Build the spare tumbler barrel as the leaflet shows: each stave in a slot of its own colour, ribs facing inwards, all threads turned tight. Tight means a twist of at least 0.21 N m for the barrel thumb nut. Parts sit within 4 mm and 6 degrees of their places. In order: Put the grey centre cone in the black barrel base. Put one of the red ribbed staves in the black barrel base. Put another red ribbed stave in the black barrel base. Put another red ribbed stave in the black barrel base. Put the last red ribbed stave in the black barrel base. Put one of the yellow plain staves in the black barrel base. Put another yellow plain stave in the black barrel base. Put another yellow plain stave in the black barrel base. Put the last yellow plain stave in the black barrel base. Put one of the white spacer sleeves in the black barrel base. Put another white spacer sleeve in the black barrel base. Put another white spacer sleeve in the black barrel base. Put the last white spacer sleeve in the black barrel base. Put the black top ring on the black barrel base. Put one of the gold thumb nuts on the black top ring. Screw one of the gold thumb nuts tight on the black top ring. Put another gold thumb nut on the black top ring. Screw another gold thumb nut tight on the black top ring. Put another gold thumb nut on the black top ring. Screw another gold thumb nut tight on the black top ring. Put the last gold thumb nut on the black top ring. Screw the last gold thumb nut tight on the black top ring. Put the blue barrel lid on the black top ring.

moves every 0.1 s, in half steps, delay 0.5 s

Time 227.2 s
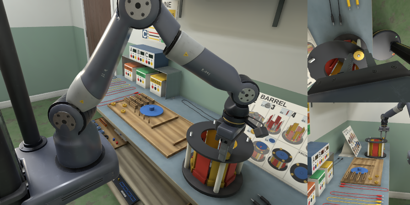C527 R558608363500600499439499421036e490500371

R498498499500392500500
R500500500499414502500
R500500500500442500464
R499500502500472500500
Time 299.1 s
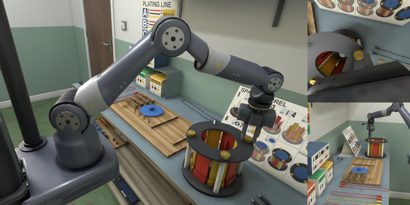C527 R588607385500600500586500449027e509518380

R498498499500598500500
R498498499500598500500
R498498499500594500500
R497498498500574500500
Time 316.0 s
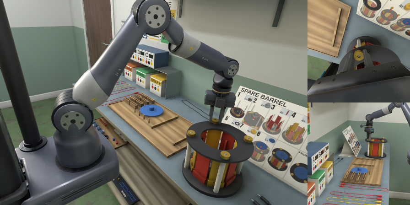C527 R566607415500600500594500466027e496506393

R497500498500616500500
R497500498502616501500
R497500498502616501500
R497500498500616500500
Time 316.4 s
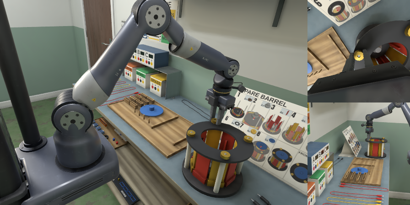C527 R566607414500600499535499406027e496506393

R497500498500616500500
R496500499500614500500
R496500499500616500500
R496500499500616500500
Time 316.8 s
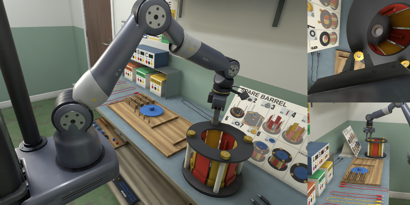C527 R566607414500600500451499413027e496506393

R496500499500618500500
R497500500500616500500
R497500500500612500500
R497500500501586498500
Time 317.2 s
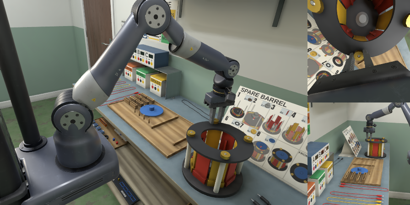C527 R566607414500600499402499481027e496506393

R497500500500556500510
R498500499500530500500
hold
hold
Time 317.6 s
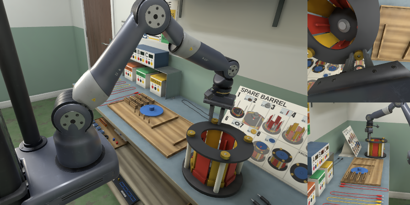C527 R565607414499600499422500563027e496506393

R498498499500492500500
R500498500500454500500
R502500501500412500500
R500500500500392500500
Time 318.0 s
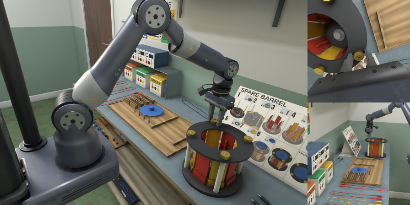C527 R565607414499600499451500587037e496506393

R498498499500390500500
R498498499501390498500
R498500499501390498500
R498498499500388500500
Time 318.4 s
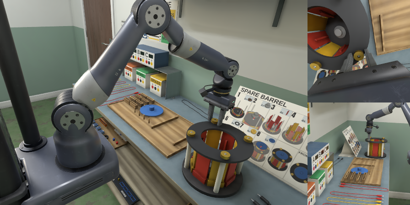C527 R566607414499600499432500573037e496506393

R498498499500388500500
R498498499500390500500
R498500499500390500500
R498498499500388500500
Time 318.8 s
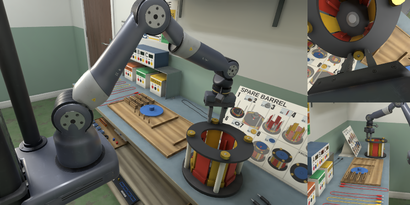C527 R566607414500600500400500499037e496506393

R498498499500388500500
R498498499500390500500
R498500499500390500500
R498500499500390500500
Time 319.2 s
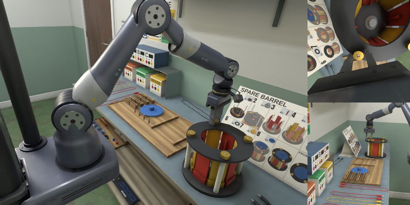C527 R566607414500600500433500426037e496506393

R498498499500390500500
R498498499501390498500
R498500499501390498500
R498500499498390499500
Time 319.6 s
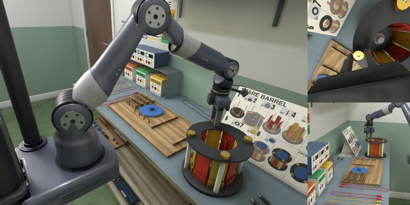C527 R566607414499600500511500401037e496506393

R500498500498390499500
R500498500500388500500
R500498497500390500500
R498498499500390500500
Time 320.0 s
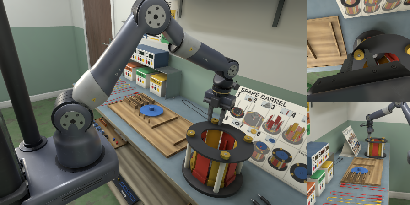C527 R566607414500600500580501441037e496506393

R498498499500390500500
R498500499501390498500
R498500499501392498500
R498498499500416500500
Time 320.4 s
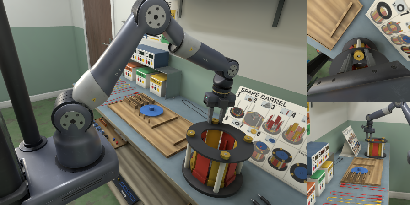C527 R566607414499600500598501519037e496506393

R498498499500444500463
R498498499500472500500
hold
hold
